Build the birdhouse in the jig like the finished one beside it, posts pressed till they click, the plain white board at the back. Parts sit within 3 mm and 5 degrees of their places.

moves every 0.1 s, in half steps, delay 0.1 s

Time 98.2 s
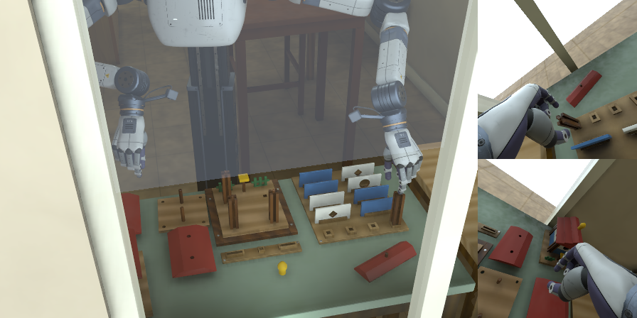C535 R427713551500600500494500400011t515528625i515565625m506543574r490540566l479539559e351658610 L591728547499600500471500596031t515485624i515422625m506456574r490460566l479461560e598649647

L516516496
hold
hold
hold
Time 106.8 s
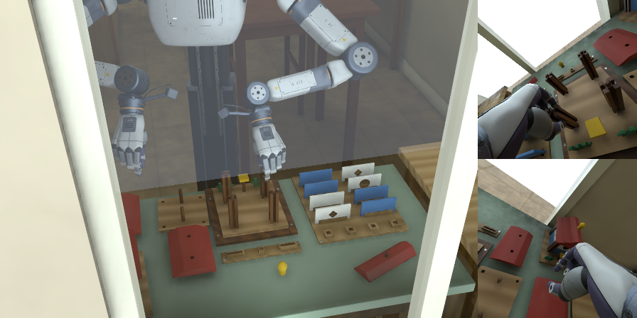C535 R426713552500600500494500400011t515528625i515565625m506543574r490540566l479539559e351658610 L507740578500600493469507595007t513467624i518435625m506456571r490460566l479461560e576684635

L501508502
L501502502
hold
L499502502
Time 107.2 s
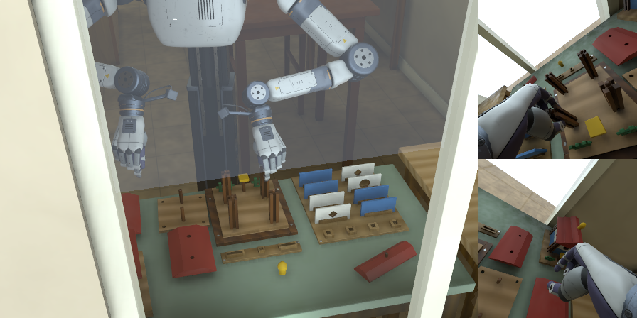C535 R427713551500600500494500400011t515528625i515565625m506543574r490540566l479539559e351658610 L507740578500600495469505595007t514467624i518435625m506455571r490460566l479461560e577684635

Li500503499
Lt501495499
Li500504499
Lt500498500i500502500
Lt500500499i500501500
L502502501t500502500i500498500
Lt500504500i500496500
Lt500512500i499492500
Lt501511500i498492500m500501501
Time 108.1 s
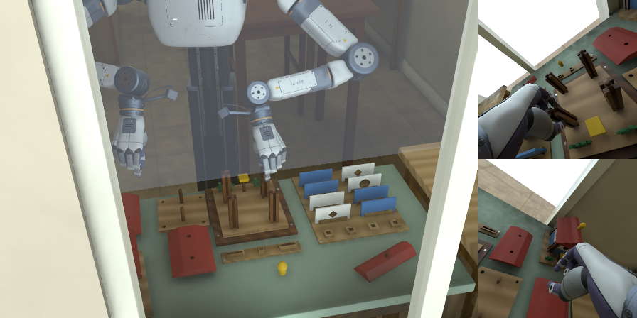C535 R427713551500600500494500400011t515528625i515565625m506543574r490540566l479539559e351658610 L507740578500600496469504595010t514468624i518432625m506456572r490460566l479461560e577684635

Li498497500m500501502
Lt501502500i498502500
L500500500m499500503
L500498500
